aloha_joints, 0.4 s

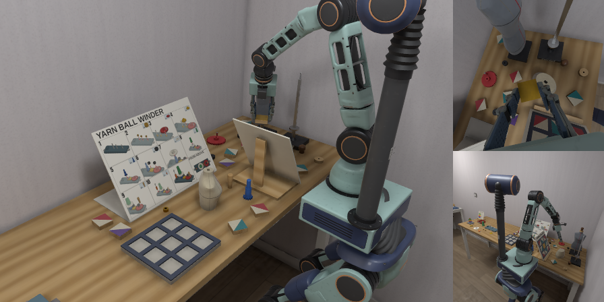R joints -10 14 -21 115 -19 38 61, 493 -153 192, 20 -32 -92, -84 -54 0, 47. Torso joints 305. Base. Camera -394 1052 832, 58 -66 -48, -74 -67 3
[-0.168, 0.244, -0.363, 2.015, -0.330, 0.656, 1.062, 0.34, 0.305, 0.000, 0.000, 0.000]

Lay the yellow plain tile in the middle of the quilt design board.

[-0.278, 0.232, -0.281, 1.892, -0.323, 0.801, 1.078, 0.27, 0.305, 0.000, 0.000, 0.000]
